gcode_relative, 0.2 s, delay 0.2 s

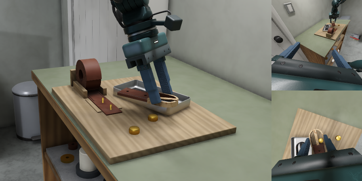R 448 -456 74, 14 -36 -92, -93 -37 0, 46. L 352 161 217, 49 -80 -33, -85 -36 -38, 110. Base. Camera -15 -941 329, 59 73 -35, 78 -62 4

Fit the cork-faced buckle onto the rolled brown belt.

T1 G91 G1 X-8.4 Y13.5 Z0.1 A0.0 B0.0 C-7.8 S35.3
